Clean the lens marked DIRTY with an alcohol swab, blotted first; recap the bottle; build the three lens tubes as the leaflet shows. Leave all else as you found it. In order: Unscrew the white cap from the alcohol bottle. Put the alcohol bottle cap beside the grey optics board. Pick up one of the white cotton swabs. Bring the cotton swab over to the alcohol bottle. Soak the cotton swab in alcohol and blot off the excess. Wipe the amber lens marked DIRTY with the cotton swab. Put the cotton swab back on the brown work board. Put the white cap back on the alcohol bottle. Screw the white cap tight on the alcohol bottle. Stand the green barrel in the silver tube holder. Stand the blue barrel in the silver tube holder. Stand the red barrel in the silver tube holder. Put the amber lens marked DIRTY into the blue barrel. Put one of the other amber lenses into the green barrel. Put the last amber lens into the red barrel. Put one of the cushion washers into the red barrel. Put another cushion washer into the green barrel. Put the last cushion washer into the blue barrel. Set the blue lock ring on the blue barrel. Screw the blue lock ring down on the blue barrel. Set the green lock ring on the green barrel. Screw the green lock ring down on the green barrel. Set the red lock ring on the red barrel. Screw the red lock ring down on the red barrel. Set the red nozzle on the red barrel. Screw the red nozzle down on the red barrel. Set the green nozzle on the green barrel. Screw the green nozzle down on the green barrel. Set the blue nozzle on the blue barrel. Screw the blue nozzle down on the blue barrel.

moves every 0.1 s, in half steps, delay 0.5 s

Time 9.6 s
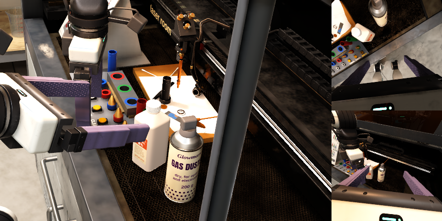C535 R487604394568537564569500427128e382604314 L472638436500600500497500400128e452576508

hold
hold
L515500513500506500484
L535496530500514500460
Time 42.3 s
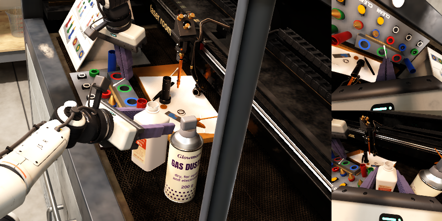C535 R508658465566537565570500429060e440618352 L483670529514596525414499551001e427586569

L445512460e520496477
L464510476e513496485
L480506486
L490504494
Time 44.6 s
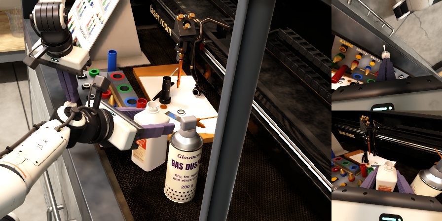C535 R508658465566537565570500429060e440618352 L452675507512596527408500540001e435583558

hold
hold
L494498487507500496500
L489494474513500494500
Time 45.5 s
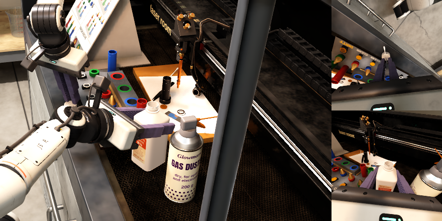C535 R508658465566537565570500429060e440618352 L451675505513594530409500540012e437583556

L498504492
L498502496
hold
hold
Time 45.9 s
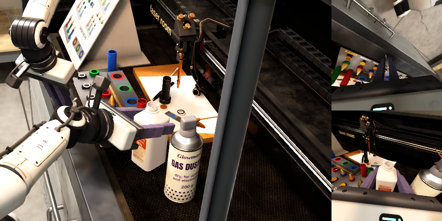C535 R508658465566537565570500429060e440618352 L448675498517591539409500541012e446581540

L500500500500500500488
hold
hold
hold
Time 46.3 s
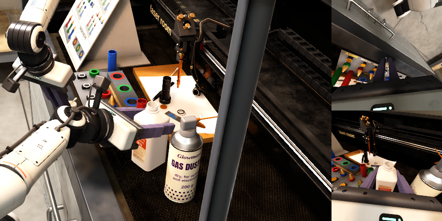C535 R508658465566537565570500429060e440618352 L447676496517590539409500541012e447582536

hold
hold
hold
hold
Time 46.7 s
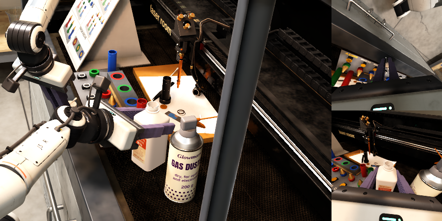C535 R508658465566537565570500429060e440618352 L447676496517590539409500541012e447582536

L500490500
L504474498496500500500
L518454487475496499500
L535440472454492498500
L553430463444488499500e430498608
L567426456440488500500
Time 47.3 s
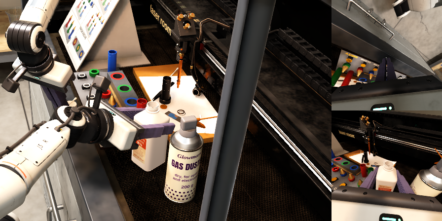C535 R508658465566537565570500429060e440618352 L447676496517590539409500541004e447582536

L576424450441488502500
L578426451442488504500
L580426450440488505500
L581426452439488508500
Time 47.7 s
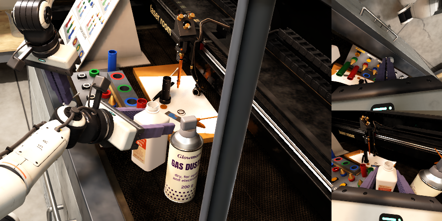C535 R508658465566537565570500429060e440618352 L451666493517596523407507537004e440579549

L583428451440490509500
L585430450439490512500
L586432449438492515500
L585438450437492517500
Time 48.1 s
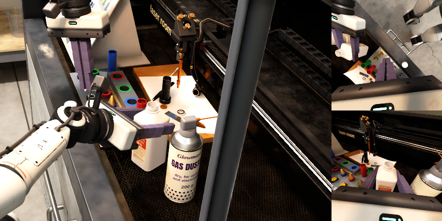C535 R508658465566537565570500429060e440618352 L467650482514597481404518522004e429583565

L573456458444494516500
L558476467452496515500
L534496479468498511500
L517510489485498505500
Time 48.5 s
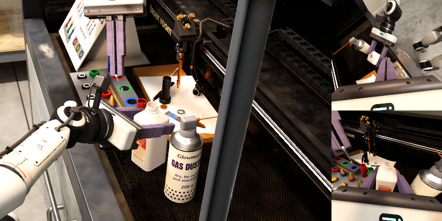C535 R508658465566537565570500429060e440618352 L485634471509580441401516506003e430591567

L506512495
L501508497498500501500
hold
L498502501
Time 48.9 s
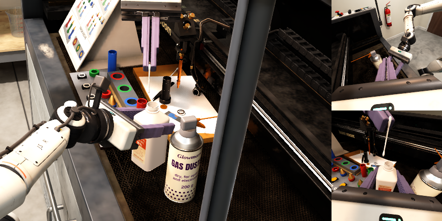C535 R508658465566537565570500429060e440618352 L501623462503550413400503498003e437602562

hold
hold
L499502503500496500500
L498506505500492500500
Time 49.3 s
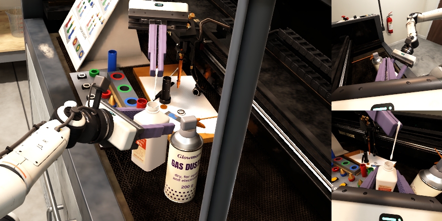C535 R508658465566537565570500429060e440618352 L503625461502543410400500497004e438606560

L500508504500490500500
L498510501500488500500
L498514501500488500500
L500518500500488500500
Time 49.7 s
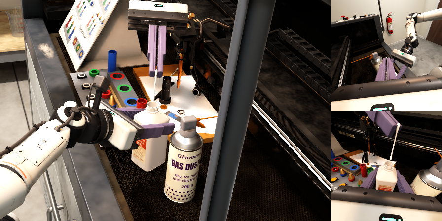C535 R508658465566537565570500429060e440618352 L503626461502543410400500497004e438606561

L500524500500492500500
L498528501
L500532504
L499534507
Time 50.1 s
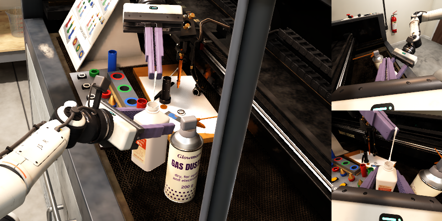C535 R508658465566537565570500429060e440618352 L503627461509543410400500490004e435606564

L498534510
L497532508
L500524504
L501518502
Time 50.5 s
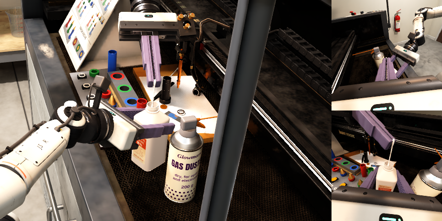C535 R508658465566537565570500429060e440618352 L502633461514543411401500484004e433608566

hold
L499504498
hold
hold
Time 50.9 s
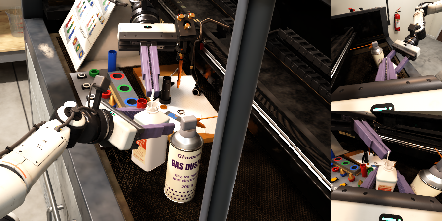C535 R508658465566537565570500429060e440618352 L502640463514543411401500484004e432611567

hold
hold
hold
L500498500
L500490500
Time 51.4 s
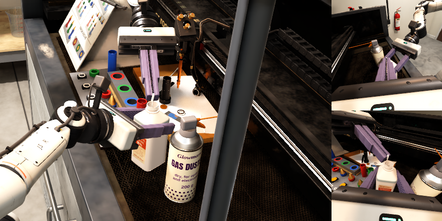C535 R508658465566537565570500429060e440618352 L502642463514543411401500484004e432612567

L500482500
L502470495e504478498
L503458488
L501450488
L500450496
L500452500
L500456500
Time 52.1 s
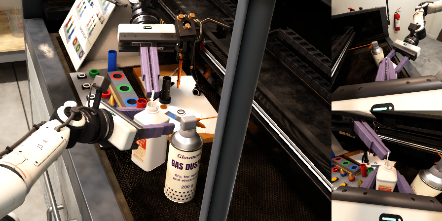C535 R508658465566537565570500429060e440618352 L502639463514543411401500484004e432611567

L500472500
hold
hold
L495500504513500496500
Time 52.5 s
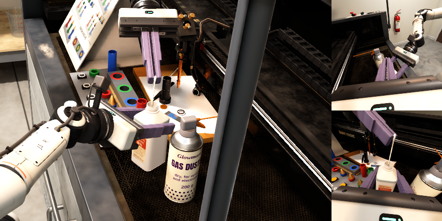C535 R508658465566537565570500429060e440618352 L502628461514543411401500484004e433606566

L483502511531500490500
L456508524550504484500
L431514541566506481500
L415522553576510483500
